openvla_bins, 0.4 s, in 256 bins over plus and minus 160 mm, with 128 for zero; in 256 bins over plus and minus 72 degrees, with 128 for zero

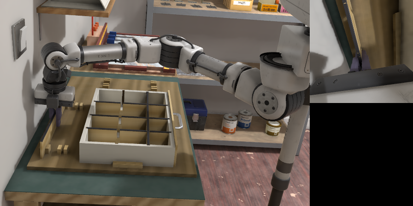R -309 59 1207, -11 85 51, 99 9 7, 5. Base. Camera 602, 7 -91 -41

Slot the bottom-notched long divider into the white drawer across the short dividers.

130 99 114 128 128 128 0 128 128 128
